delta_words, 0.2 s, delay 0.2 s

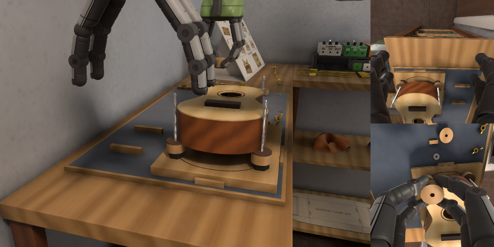R 82 120 751, 0 100 0, 94 0 -35, 7, tips 19 -11 146, 18 12 146, -18 12 146, -18 -11 146. L -48 73 361, 0 100 0, -95 0 30, 126, tips 18 71 147, 18 -71 147, -18 -71 147, -18 71 147. Base. Camera 293, 0 34 94, 100 0 0

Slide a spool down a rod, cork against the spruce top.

R left 44 up 16 near 93 ccw 1 close 7t499507497i501488495m501489495r501512495 L right 0 close 1t500500500i500500500m500500500r500499500 B500500500
